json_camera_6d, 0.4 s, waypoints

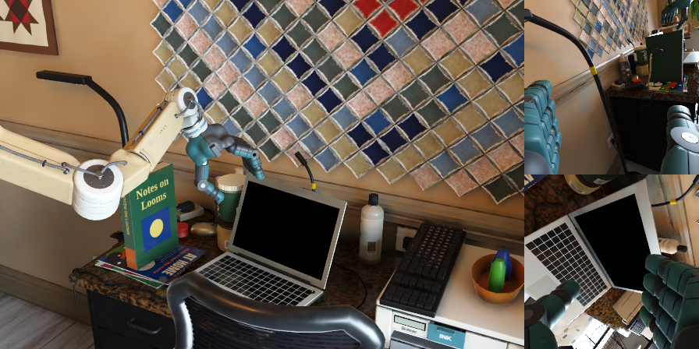R -73 15 1579, 49 71 50, 78 -61 10, 92, tips 0 -60 180, 43 57 183, 14 57 183, -14 57 183, -43 57 183. L -923 -52 2061, 100 4 6, 3 56 -83, 156, tips 0 97 180, 43 -93 183, 14 -93 183, -14 -93 183, -43 -93 183. Camera 1716, -1 -93 -38
{"right": {"position": [-0.073, 0.015, 1.579], "rotation": [-0.380, -0.346, 0.858, 0.782, -0.615, 0.098], "gripper": 0.092, "thumb": [0.000, -0.060, 0.180], "index": [0.043, 0.057, 0.183], "middle": [0.014, 0.057, 0.183], "ring": [-0.014, 0.057, 0.183], "little": [-0.043, 0.057, 0.183]}, "left": {"position": [-0.923, -0.052, 2.061], "rotation": [0.064, -0.826, -0.560, 0.028, 0.563, -0.826], "gripper": 0.156, "thumb": [0.000, 0.097, 0.180], "index": [0.043, -0.093, 0.183], "middle": [0.014, -0.093, 0.183], "ring": [-0.014, -0.093, 0.183], "little": [-0.043, -0.093, 0.183]}}

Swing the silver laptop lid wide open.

{"right": {"position": [-0.074, 0.017, 1.578], "rotation": [-0.379, -0.352, 0.856, 0.794, -0.599, 0.106], "gripper": 0.092, "thumb": [0.000, -0.060, 0.180], "index": [0.043, 0.058, 0.183], "middle": [0.014, 0.058, 0.183], "ring": [-0.014, 0.058, 0.183], "little": [-0.043, 0.058, 0.183]}, "left": {"position": [-0.923, -0.052, 2.061], "rotation": [0.065, -0.825, -0.561, 0.029, 0.563, -0.826], "gripper": 0.156, "thumb": [0.000, 0.097, 0.180], "index": [0.043, -0.093, 0.183], "middle": [0.014, -0.093, 0.183], "ring": [-0.014, -0.093, 0.183], "little": [-0.043, -0.093, 0.183]}}
